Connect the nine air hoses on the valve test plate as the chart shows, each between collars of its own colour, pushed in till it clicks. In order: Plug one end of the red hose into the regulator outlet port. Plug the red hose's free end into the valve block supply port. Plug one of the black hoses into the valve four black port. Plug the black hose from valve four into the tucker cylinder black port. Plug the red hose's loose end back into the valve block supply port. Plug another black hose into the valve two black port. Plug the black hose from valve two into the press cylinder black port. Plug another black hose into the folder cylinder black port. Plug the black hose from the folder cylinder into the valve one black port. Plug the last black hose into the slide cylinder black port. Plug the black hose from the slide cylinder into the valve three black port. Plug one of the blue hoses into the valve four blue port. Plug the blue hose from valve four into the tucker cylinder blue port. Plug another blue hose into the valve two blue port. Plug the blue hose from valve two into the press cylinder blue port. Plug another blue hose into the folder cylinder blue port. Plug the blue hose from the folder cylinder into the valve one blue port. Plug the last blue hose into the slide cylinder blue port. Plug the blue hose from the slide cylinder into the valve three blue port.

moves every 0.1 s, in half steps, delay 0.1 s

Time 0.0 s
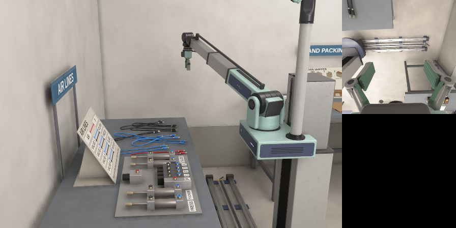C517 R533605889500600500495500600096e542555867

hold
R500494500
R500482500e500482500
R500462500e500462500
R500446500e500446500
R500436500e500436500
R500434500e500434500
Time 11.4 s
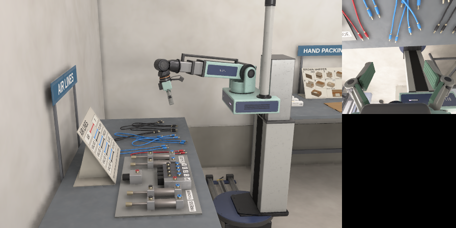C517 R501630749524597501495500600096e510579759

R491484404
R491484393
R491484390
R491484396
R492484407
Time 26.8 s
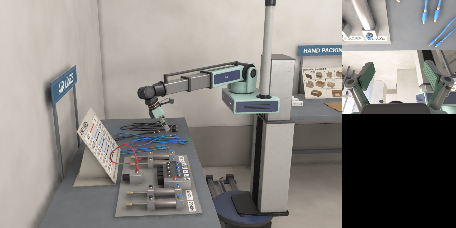C517 R495654703548587505490500600096e488603715

R471514492499470507460
R464522491499460507460
R459530491499454504469
R457532493499452501500
R457530493501452499500
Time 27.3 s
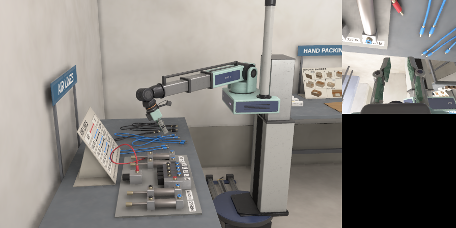C517 R489658701542590515466500594025e484606707

R456530491501452499500
R459534491503452497500
R462538494504454496500
R467544488505456494500
R474552484507462493500
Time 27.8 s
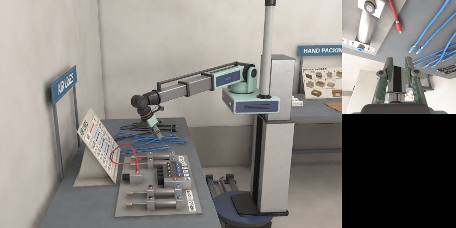C517 R480665700536588530435500576025e479614697

R488556486508472491500
R498552496510484493500
R504534501
R504518501
hold
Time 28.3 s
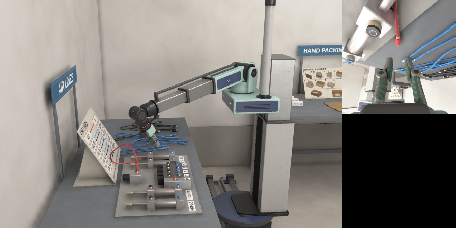C517 R478675698535584541424500565025e477624691

R500502500500500500500
R500500500
hold
R500514500501500499492
R501542501504502496500
R501556501505502494500
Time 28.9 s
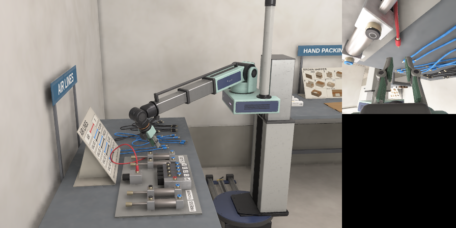C517 R478677698535584541424500565017e477626691

R500548500
R499530499
R499522499
R499518499
hold
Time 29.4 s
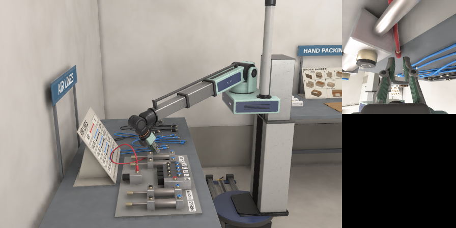C517 R478685698537582543424500565017e476634690

R493504504
R485500513
R482500516
hold
R496502504
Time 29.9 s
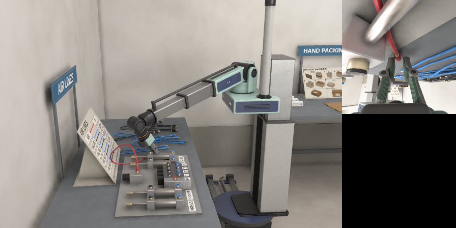C517 R476686700537582543424500566017e474634691

R499508499
R499512499
hold
R501504499
hold
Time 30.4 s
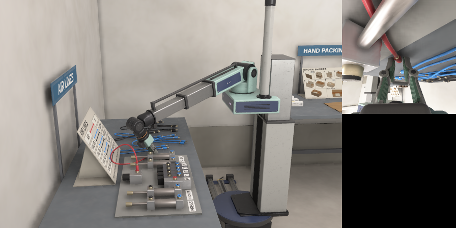C517 R476688700537582543424500565017e474636691

R501500499500500500483
R500500500
hold
hold
hold
